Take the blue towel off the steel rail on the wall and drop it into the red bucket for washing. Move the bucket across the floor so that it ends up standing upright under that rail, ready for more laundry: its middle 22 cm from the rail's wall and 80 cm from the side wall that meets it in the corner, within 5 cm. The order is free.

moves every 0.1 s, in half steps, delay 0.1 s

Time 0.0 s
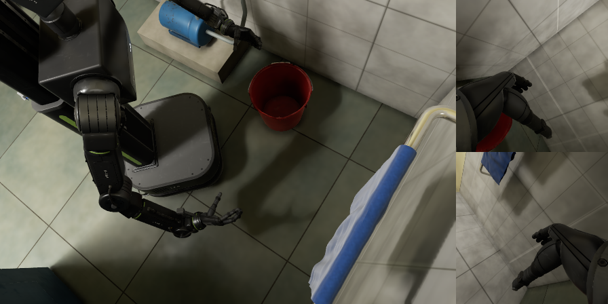C569 R442782296567497575570469436081t513490603i518589604m503590605r489590602l476588586e362733299 L465766443520497402404480481081t513510603i518411604m503411605r489410602l476412586e378718494

hold
R504492502497500500500t500505501i500495501m500495500r500495500l500497502
R513478502494502502500 L497500500
R527458504488504502500i500494501m500495500r500495500l500497502 L496498501
R539438506483506504500t500503501i500499500m500499500r500496500l500497502 L493498501
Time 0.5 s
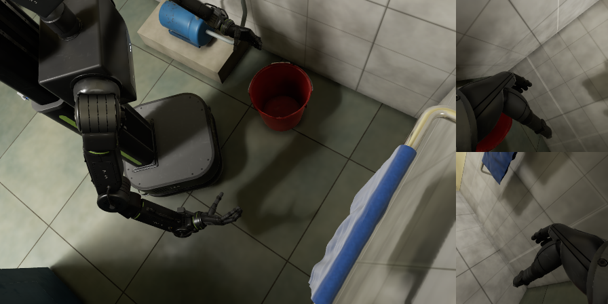C569 R443780297567499574570468436078t513494604i518584605m503585605r490585602l476585587e361732299 L465766443520497402404480481081t513510603i518411604m503411605r489410602l476412586e379718494

R553416507475508505500t500510502i500496501m500498500 L491498502
R564398511470510508500t500502500i500499500m500497500 L488498502
R573386511465510506500t500506501i500497501m500498500 L485498505
R577380513464510507500t500512501i500493501m500496501 L484498506
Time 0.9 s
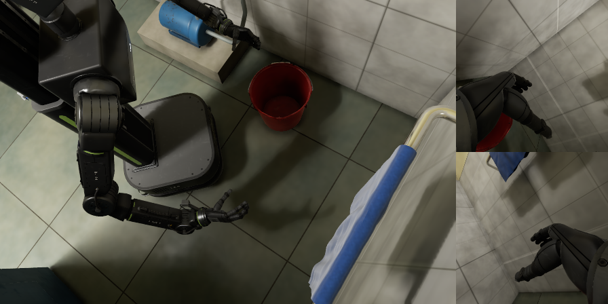C569 R453767298570512570569461438069t513500605i518581606m503582605r490582602l476583589e353727296 L464766443520497402404480481081t513510603i518411604m503411605r489410602l476412586e377718495

R580378513464510507500t500497499i500502499m500499500 L482500507
R580378513464512507500t500501500i500500499m500498500 L480500507
R580378513464512507500t500506500i500497500m500497500 L477500507
R580378513464512507500t500495499i500502500m500501500 L475498505
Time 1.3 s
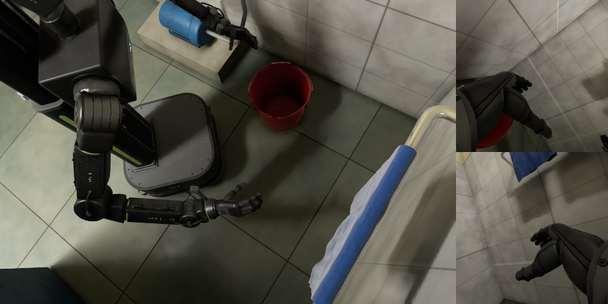C569 R467747300573529562567452443065t513502606i518580606m503580605r490582602l476583589e350723292 L461766444520497402404480481081t513510603i518411604m503411605r489410602l476412586e375717496

R580378513464512507500 L474500506
R580376513464512507500i500504499 L471500509
R578376515463510506500 L471498509
R577376513463510506500e592468435 L468498509
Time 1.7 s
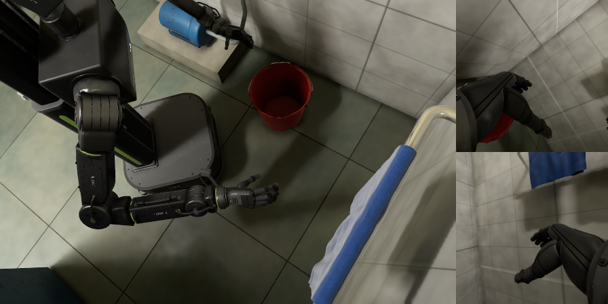C569 R480728302575545549566444450070t513498605i518581606m503581606r490582602l476583589e357721286 L456766445520497402404480481081t513510603i518411604m503411605r489410602l476412586e372716497

R574376513461512507500e602452429 L468498509
R570374511461512507500e612434425 L467498510
R566372509460514508500e619416427 L467500510
R563370509460514508500e622392430 L465500511
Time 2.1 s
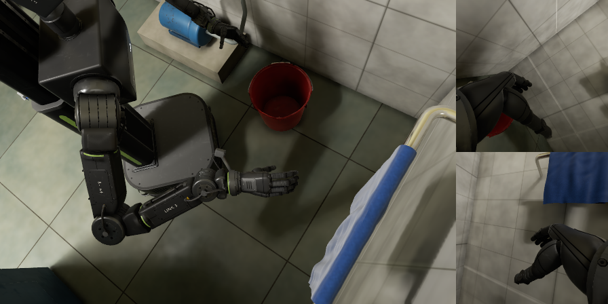C569 R493708303575557533566437459071t513497605i518581605m503581605r490582602l476583589e373714274 L451766447520497402404480481081t513510603i518411604m503411605r489410602l476412586e369714499

R558366506460514508500 L467500510
R551364504461512507500 L465498511
R543362501467512507500 L465498511
R537360497475512505500 L464498510
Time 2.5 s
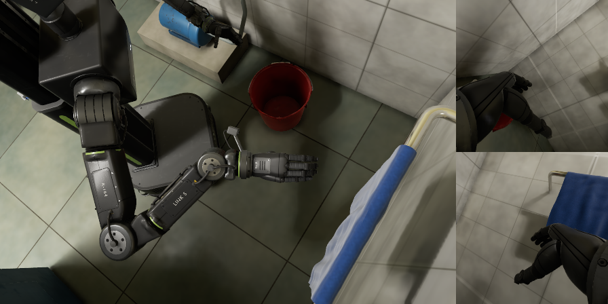C569 R503686303573566514567432470071t513497605i518581605m503581605r490582602l476583589e393694263 L446766449520497402404480481081t513510603i518411604m503411605r489410602l476412586e365713500

R528358492480512504500 L465500509
R519358489483512501500 L467500510
R508356485483512501500 L468500509
R499356483483512501500 L469498510
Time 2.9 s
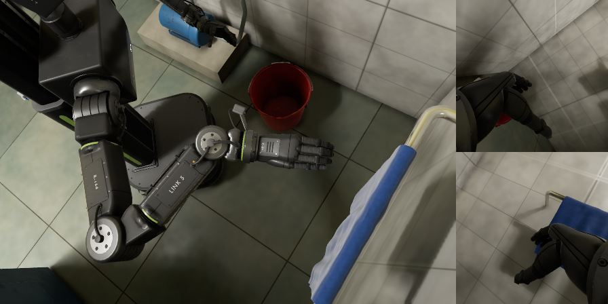C569 R508663302572569500567431473071t513497605i518581605m503581605r490582602l476583589e403667260 L440766451520497402404480481081t513510603i518411604m503411605r489410602l476412586e362711502

R492358481484512503500e500398518 L471498509
R487358479484512503500 L472498508
R485362473484512503500 L474500506
R486362465481512503500 L475500508
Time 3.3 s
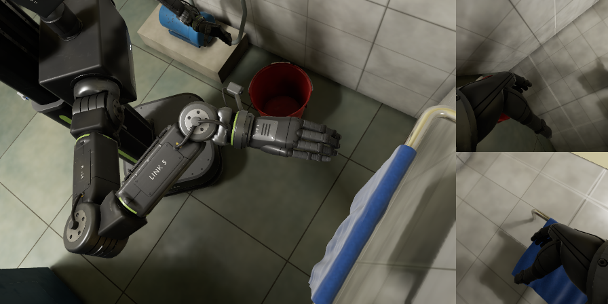C569 R508639298570570489566430475071t513497605i518581605m503581605r490582602l476583589e403648263 L435766452520497402404480481081t513510603i518411604m503411605r489410602l476412586e359709503

R488368452484516503500 L477500507
R492376436490520503500 L478498505
R500392416498524501500 L481498506
R505410398504528502500 L483498504
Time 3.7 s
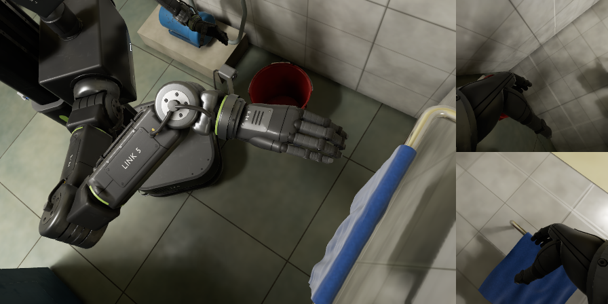C569 R506617289567571477566429474071t513497605i518581605m503581605r490582602l476583589e401634268 L431766453520497402404480481081t513510603i518411604m503411605r489410602l476412586e357707504

R511432393506528500500 L485500505
R512450397506528500500 L488500502
R510466416506522500500 L491500502
R506476437503518500500
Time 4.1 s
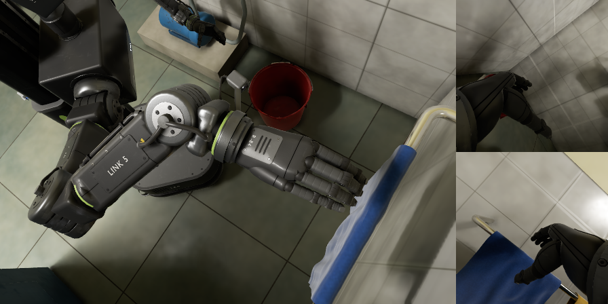C569 R508606272562573470562431462071t513497605i518581605m503581605r490582602l476583589e402626272 L429766454520497402404480481081t513510603i518411604m503411605r489410602l476412586e356706504

R503486461503510500500
hold
hold
hold
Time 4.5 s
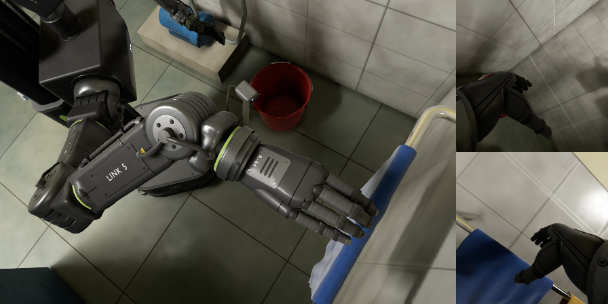C569 R508604265560573468560432458071t513497605i518581605m503581605r490582602l476583589e403624274 L429766454520497402404480481081t513510603i518411604m503411605r489410602l476412586e356706504

R499500498
hold
R500500497t500503500i500496500m500497500r500497500l500499501
R505508496t500504500i500494500m500496500r500495500l500498501
R512516492t500504500m500495500l500497501
R521528487500498500500t500504500i500494500m500495500r500495500l500495502
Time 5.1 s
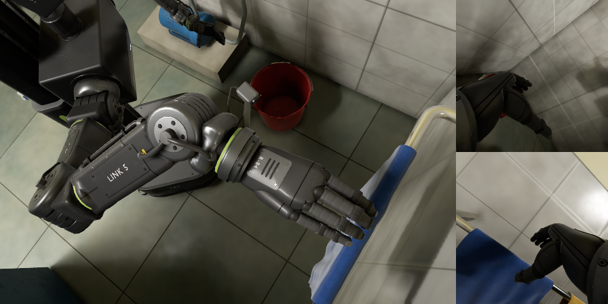C569 R509604265560573467560432458066t513500605i518578605m503579605r490579602l476581589e404624274 L429766454520497402404480481081t513510603i518411604m503411605r489410602l476412586e356706504

R528536484500496500500t500504500i500494500m500495500r500495500l500495502
R531540481500494500500t500504500i500494500m500495500r500495500l500495501
R531540481t500504500i500495500m500495500r500495500l500495500
R525534484499496498500t500504500i500495500m500495500r500495500l500496500
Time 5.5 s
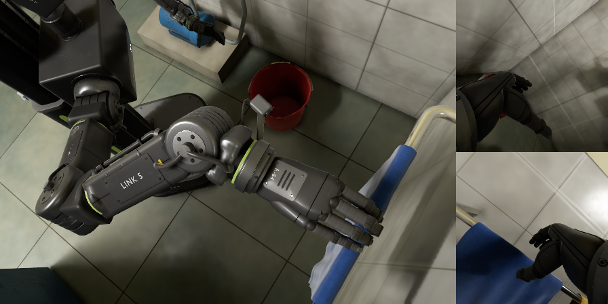C569 R513609263560573468561432459055t513504605i518571605m503573605r490573602l477574592e406626274 L429766454520497402404480481081t513510603i518411604m503411605r489410602l476412586e356706504

R519526489t500504500i500495500m500495500r500495500l500496500
Rt500504500i500495500m500495500r500495500l500495500
Rt500504500i500495500m500495500r500495500
Rt500504500i500495500m500495500r500495500l500496500
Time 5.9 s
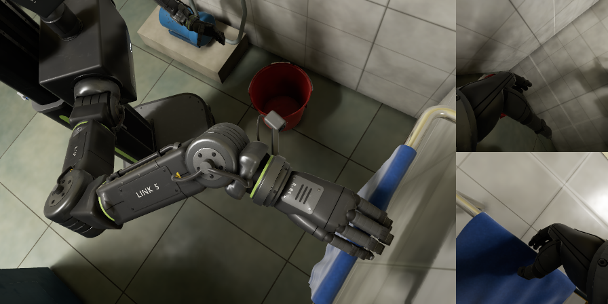C569 R518615260561573469561432460044t513509605i518565605m503567606r490567602l477568592e408629273 L429766454520497402404480481081t513510603i518411604m503411605r489410602l476412586e356706504

Rt500504500i500495500m500494500r500495500l500495500
Rt500504500i500495500m500494500r500495500
Rt500505500i500495500m500494500r500495500l500496500
Rt500505500i500495500m500494500r500495500l500495500
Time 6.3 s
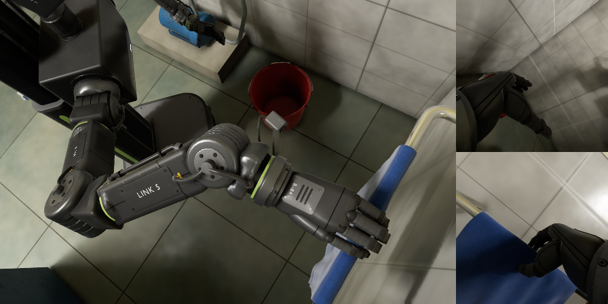C569 R518615260561573469561432460033t513513605i518559605m504560606r490561602l477562592e408629273 L429766454520497402404480481081t513510603i518411604m503411605r489410602l476412586e356706504

Rt500505500i500495500m500494500r500495500
Rt500505500i500494500m500494500r500495500l500495500
Rt500506500i500493500m500494500r500495500l500495500
Rt500506500i500492499m500493499r500494500l500495500
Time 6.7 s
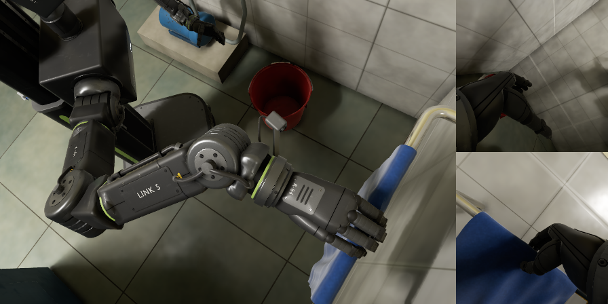C569 R518615260561573469561432460023t513519605i518556606m503555606r490555602l477557592e408629273 L429766454520497402404480481081t513510603i518411604m503411605r489410602l476412586e356706504

Rt500506500i500491499m500492499r500494500l500495500
Rt500506500i500495499m500491499r500493499l500495500
Rt500506500m500493498r500492499l500494500
Rt500507499m500496497r500496499l500494500
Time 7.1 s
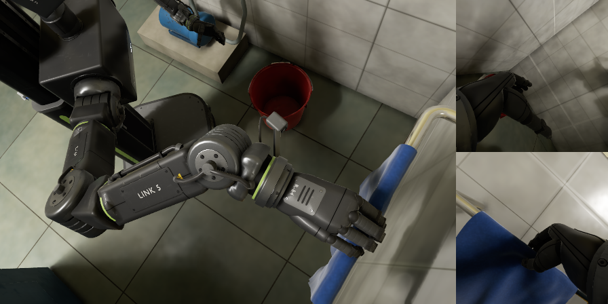C569 R518614260561573469561432460016t513524605i518554607m503552608r489553604l477552592e408629273 L429766454520497402404480481081t513510603i518411604m503411605r489410602l476412586e356706504

Ri499492498m500492497r501495498l501497499
Rt501513496i499488497m501490496r501494498l501496499
Rt502519494i499485496m501488496l501495499
Rt502521493i499484495m501488495r501494498l500496499
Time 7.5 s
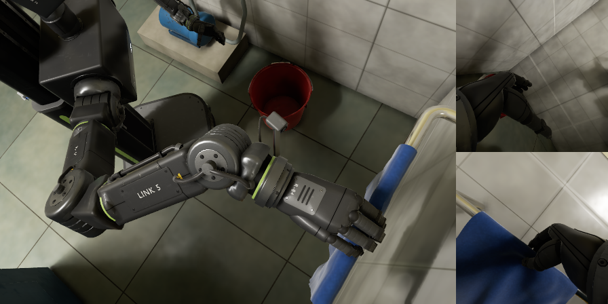C569 R518614260561573469561432461015t513525606i518553607m503552608r489552604l477551593e408629273 L429766454520497402404480481081t513510603i518411604m503411605r489410602l476412586e356706504

hold
Rl501496499
hold
hold
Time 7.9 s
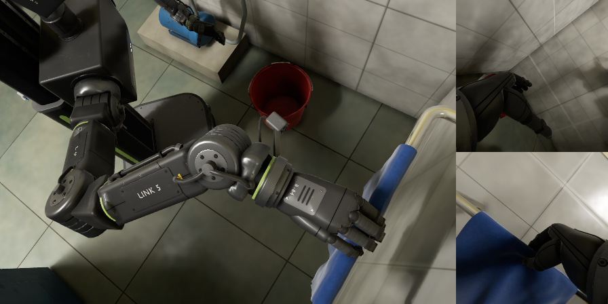C569 R518614260561573469561432461014t513525605i517553607m503551608r489552604l476551592e408629273 L429766454520497402404480481081t513510603i518411604m503411605r489410602l476412586e356706504

R493498504
R488494505
R487490506
R484486509502500499500
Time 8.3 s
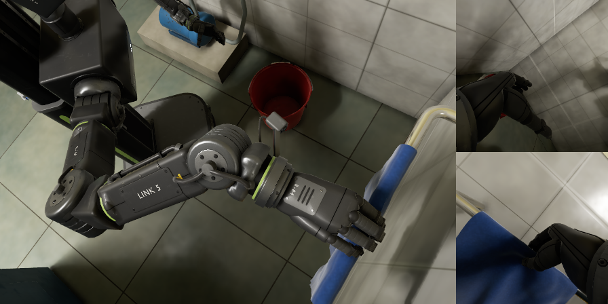C569 R518614260561573469562432461014t513525605i517553607m503551608r489552604l477551593e408629273 L429766454520497402404480481081t513510603i518411604m503411605r489410602l476412586e356706504

R479482510
R476478512
R472474513
R467466517
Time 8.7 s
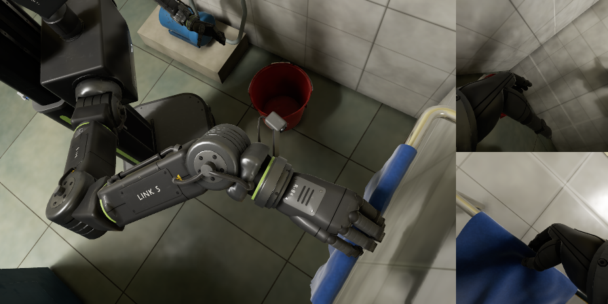C569 R518614260561573470562432460015t513525606i517553607m503552608r489552604l477551593e407628273 L429766454520497402404480481081t513510603i518411604m503411605r489410602l476412586e356706504

R463452524499500496500i500483494m500487494
R461442525499500496500
R473442521498500494500i500492497m500494498r500498499
R474440519498500494500
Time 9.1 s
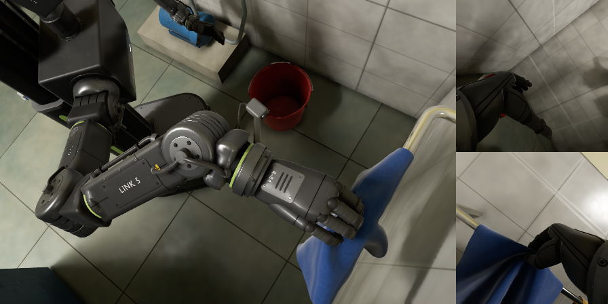C569 R512607263562572469561431461000t514534603i518545605m503543604r490547602l477547592e405627273 L428766454520497402404481481081t513510603i518411604m503411605r489410602l476412586e356706504

R473444518 L500500500
R476454515497500497500i499491497
R485474507t501512495m501496498
R493488504499500498500
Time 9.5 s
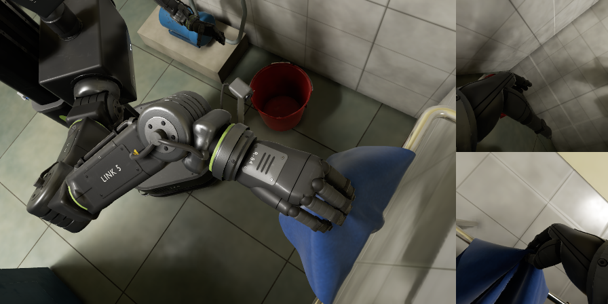C569 R508598266564570468559429462000t514534603i518545605m503542605r490546601l477547592e403623275 L429766454520497402404480481081t513510603i518411604m503411605r489410602l476412586e356706504

Rt501513495i499491496
hold
hold
hold
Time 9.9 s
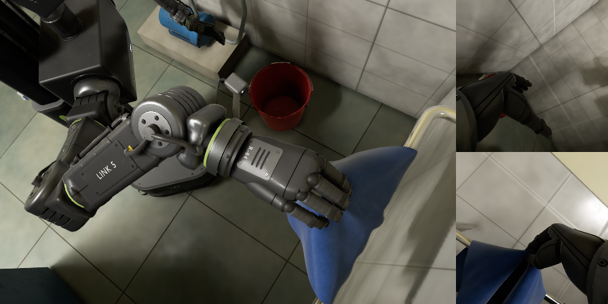C569 R508597266564569468559428462000t514534603i518545605m504542605r490546601l477547592e403623275 L429766454520497402404480481081t513510603i518411604m503411605r489410602l476412586e356706504

hold
hold
R496498501
hold
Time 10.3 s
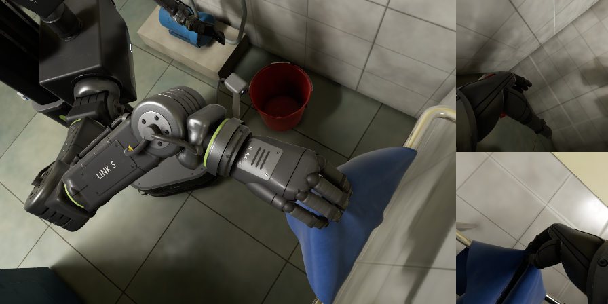C569 R508597266564569468558428462000t514535603i518545605m504542605r490546601l477547592e403623275 L429766454520497402404480481081t513510603i518411604m503411605r489410602l476412586e356706504

hold
hold
hold
hold
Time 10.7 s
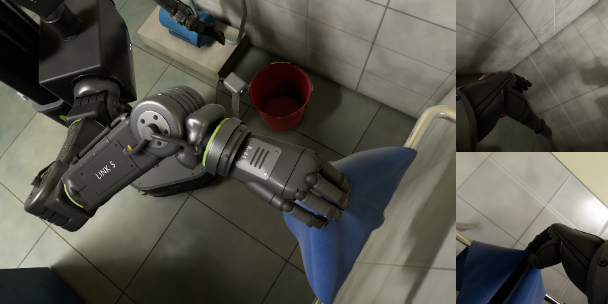C569 R508597267564569468558428462000t514535603i518545605m504542605r490546601l477547592e403623275 L429766454520497402404480481081t513510603i518411604m503411605r489410602l476412586e356706504

hold
hold
hold
hold
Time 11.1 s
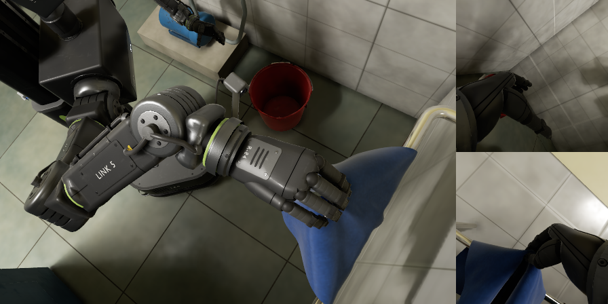C569 R508597267564569468558428462000t514535603i518545605m504542605r490546601l477547592e403623275 L429766454520497402404480481081t513510603i518411604m503411605r489410602l476412586e356706504

hold
hold
hold
hold
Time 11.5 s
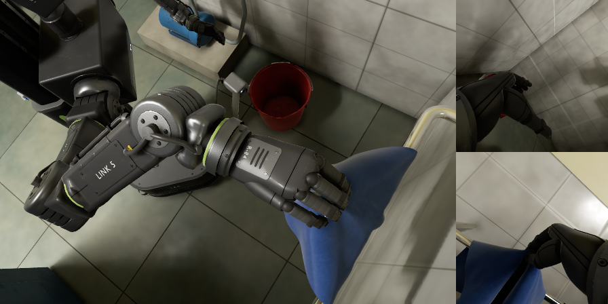C569 R508597267564569468558428462000t514535603i518545605m504542605r490546601l477547592e403623275 L429766454520497402404480481081t513510603i518411604m503411605r489410602l476412586e356706504

hold
hold
hold
hold
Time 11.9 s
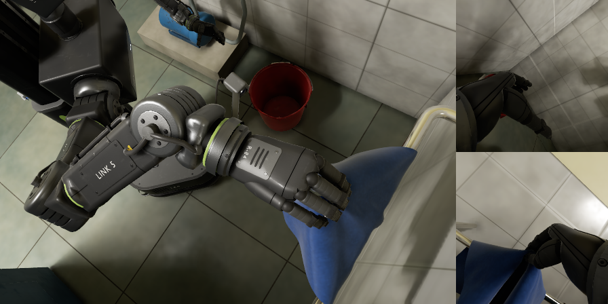C569 R508597267564569468558428462000t514535603i518545605m504542605r490546601l477547592e403623275 L429766454520497402404480481081t513510603i518411604m503411605r489410602l476412586e356706504

hold
hold
hold
hold
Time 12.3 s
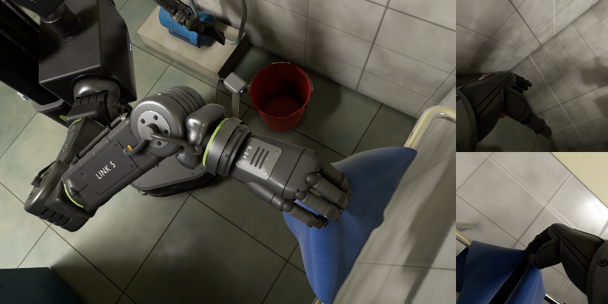C569 R508597267564569468558428462000t514535603i518545605m504542605r490546601l477547592e403623275 L429766454520497402404480481081t513510603i518411604m503411605r489410602l476412586e356706504

hold
hold
hold
hold
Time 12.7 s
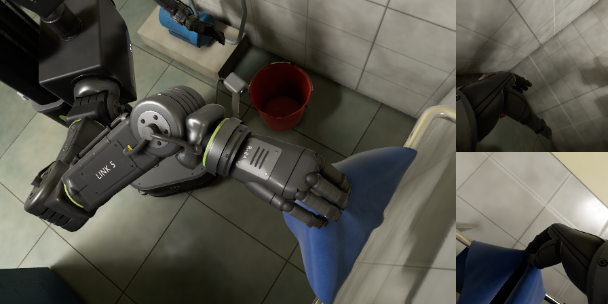C569 R508597267564569468558428462000t514535603i518545605m504542605r490546601l477547592e403623275 L429766454520497402404480481081t513510603i518411604m503411605r489410602l476412586e356706504

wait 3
R487504509499500498500t502521490i499486494m500493497r500499500l500499500
R474510522497498497500t503528483i498481491m501491495r500498499
R456518540496496495500t503529483l500498499
R440526553495494494500m501491495r500498499
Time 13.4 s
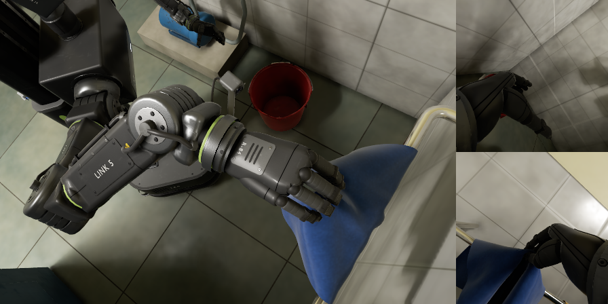C569 R505598269565568467558427463000t514536603i520544605m505542605r490545601l477547592e401624274 L429766454520497402404480481081t513510603i518411604m503411605r489410602l476412586e356706504

R423534571491490492500
R414544581489490491500t502528483
R415562588488488489500i497481490m497490495
R425580585489488491500e479576463
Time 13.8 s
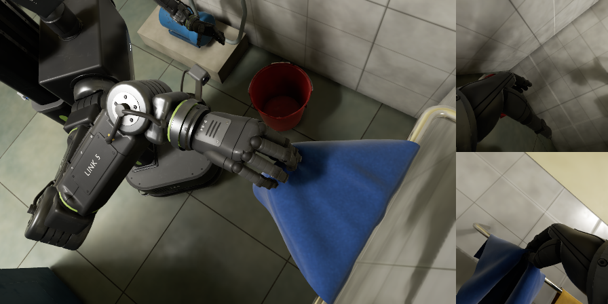C569 R493604280570563467555422470000t515536603i519545606m507542605r490543600l478545591e395632267 L429766454520497402404480481081t513510603i518411604m503411605r489410602l476412586e356706504

R446600575492488497500e480566470
R467616563496488501500i498480490e479552478
R489628549498490504500e483540486
R508636538502492506500e478516493
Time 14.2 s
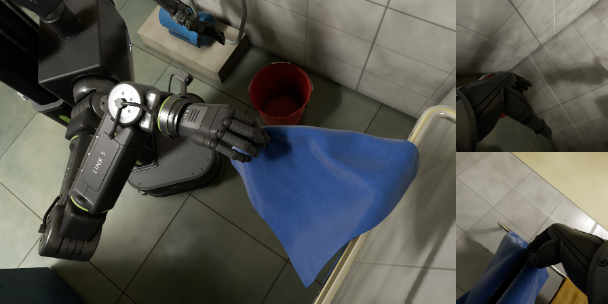C569 R485620293575559469554419478000t515536603i518545606m506542605r490543600l478545591e392644262 L429766454520497402404480481081t513510603i518411604m503411605r489410602l476412586e356706504

R519638528502492506500e480506496
R522638523502492506500e492508497
R524638519502492506500e509524495
R524638519502492506500e523534496
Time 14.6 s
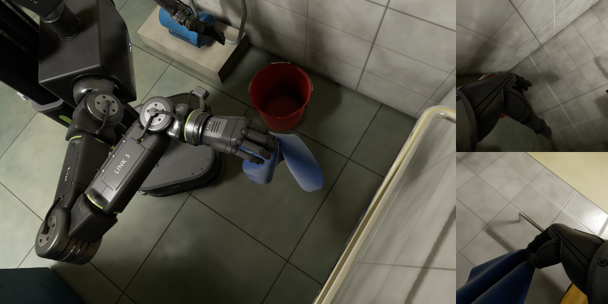C569 R488643298575561473557421480000t515536603i518545606m506542605r490543600l478545591e390647260 L429766454520497402404480481081t513510603i518411604m503411605r489410602l476412586e356706504

R525638520502492506500e531538497
R525636526502492506500e543550498
R524632532502492506500
R522632541501492504500
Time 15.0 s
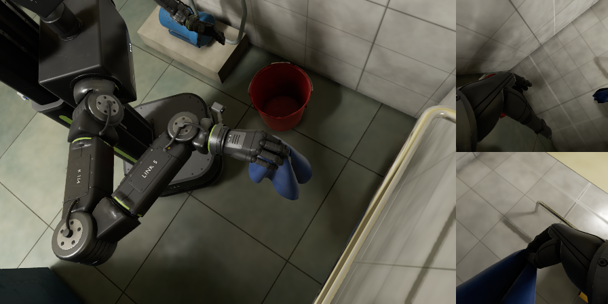C569 R493667301574563477560423481000t515536603i518545606m506542605r490543600l478545591e394654260 L429766454520497402404480481081t513510603i518411604m503411605r489410602l476412586e356706504

R520628551501492504500
R518624561501492504500
R515616574502490506500
R513610583502488506500
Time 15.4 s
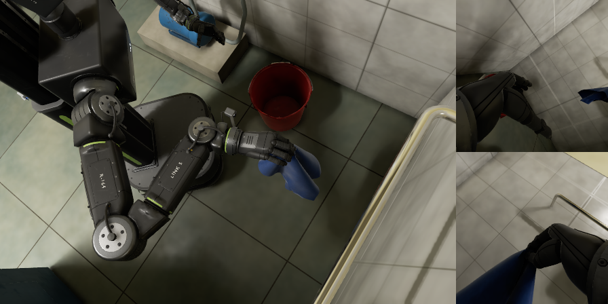C569 R497689310573565480563424484000t515536603i518545606m506542605r490543600l478545591e404670260 L429766454520497402404480481081t513510603i518411604m503411605r489410602l476412586e356706504

R510602594501480504500
R506592603500472506500
R503582611500466506500
R501572618500462506500
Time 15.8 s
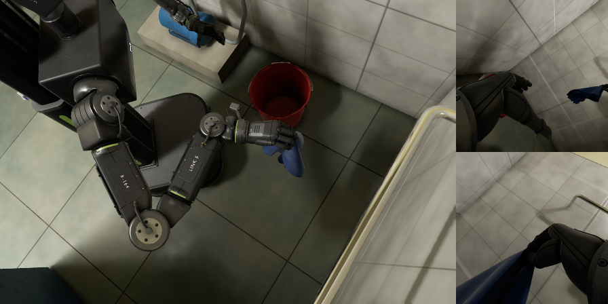C569 R499706326573568489567426491000t515536603i518545606m506542605r490543600l478545591e412690267 L429766454520497402404480481081t513510603i518411604m503411605r489410602l476412586e356706504

R497560623500462503500
R496552627500464503500
R493542630500466503500e536562561
R491534634500466506500e540554566
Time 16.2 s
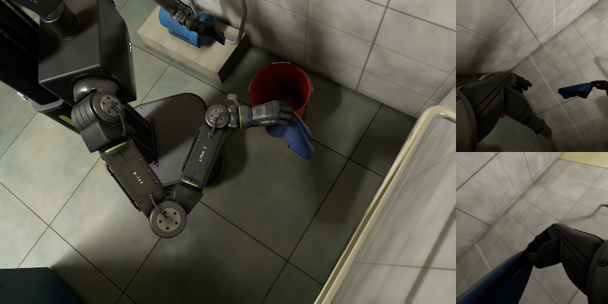C569 R499717348572569504569428505000t515536603i518545606m506542605r490543600l478545591e416704275 L429766454520497402404480481081t513510603i518411604m503411605r489410602l476412586e356706504

R489528635500466506500e543548569
R489526635500466506500e541546576
R489524635500468503500e542540577
R489524635500468503500e542534580
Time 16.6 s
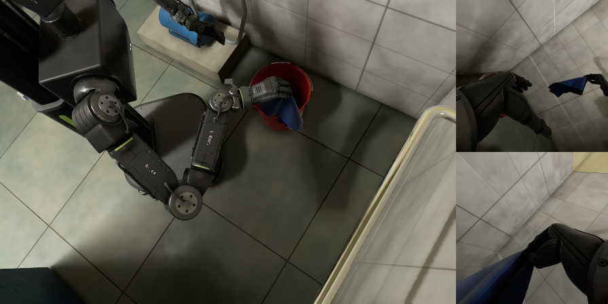C569 R497722371568572516569430519000t515536603i518545606m506541605r490543600l478545591e423713287 L429766454520497402404480481081t513510603i518411604m503411605r489410602l476412586e356706504

R489524635500468503500e540528581
R489524635501468504500e539524585
R491524634501468504500e536518585
R491528634500466506500e534512586
